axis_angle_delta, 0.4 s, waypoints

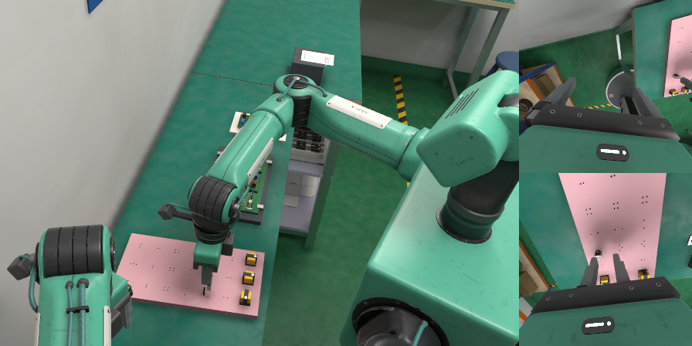R 445 67 70, 0 -1 -100, 41 -91 1, 29. L 439 377 223, 0 0 -100, 0 -100 0, 110. Camera 109 632 915, 31 -69 -65, -86 -49 11

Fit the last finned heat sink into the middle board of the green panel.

right position: -0.6 1.5 -1.0; rotation: 0.88 0.01 -0.47 0.3
left position: 0.0 -0.1 0.0; rotation: 0.58 -0.81 0.04 0.1
